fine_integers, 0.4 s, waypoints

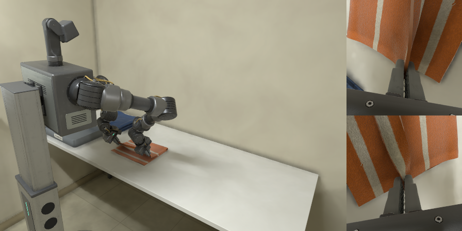R 506 -120 48, 54 8 -84, 83 12 55, 4. L 454 132 52, 54 8 -84, -83 -12 -55, 4. Base. Camera -431 -1150 850, 70 62 -36, 67 -74 4
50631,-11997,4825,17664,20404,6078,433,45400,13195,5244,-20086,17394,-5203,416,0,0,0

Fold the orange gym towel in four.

48344,-12459,3225,17016,19624,7110,0,42831,12746,3244,-19289,16738,-6025,625,-24,0,3
